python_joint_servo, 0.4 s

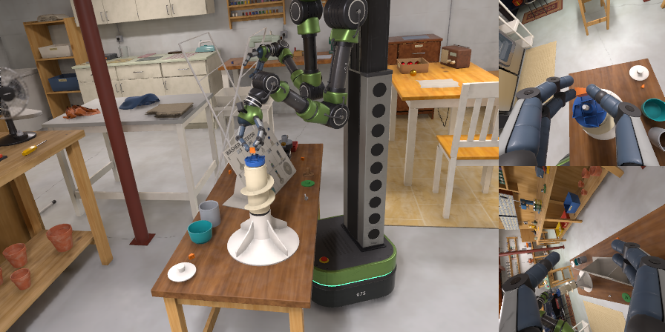R joints 75 -10 139 103 -99 118, 350 -378 497, 77 29 -56, -42 -43 -80, 78, tips 0 -42 145, 12 51 147, -12 54 147. L joints 19 5 124 -1 -84 106, 515 467 400, 16 73 -66, 81 -48 -33, 15, tips 0 15 146, 12 -20 146, -12 -14 148. Torso joints 678. Base. Camera 704 1631 852, -14 -90 -41, -98 19 -10
right.servo_j([1.309, -0.183, 2.423, 1.803, -1.727, 2.054])
right.gripper.move(0.078)
right.move_thumb(0.000, -0.042, 0.145)
right.move_index(0.012, 0.051, 0.147)
right.move_middle(-0.012, 0.054, 0.147)
left.servo_j([0.333, 0.080, 2.158, -0.024, -1.468, 1.856])
left.gripper.move(0.015)
left.move_thumb(0.000, 0.015, 0.146)
left.move_index(0.012, -0.020, 0.146)
left.move_middle(-0.012, -0.014, 0.148)
torso.move(0.678)
base.move(0.000, 0.000, 0.000)

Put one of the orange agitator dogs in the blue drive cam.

right.servo_j([1.309, -0.182, 2.422, 1.804, -1.727, 2.054])
right.move_thumb(0.000, -0.042, 0.146)
right.move_middle(-0.012, 0.055, 0.147)
left.servo_j([0.324, 0.072, 2.161, -0.035, -1.464, 1.861])
left.gripper.move(0.000)
left.move_thumb(0.000, 0.013, 0.145)
left.move_index(0.012, -0.021, 0.146)
left.move_middle(-0.012, -0.010, 0.147)
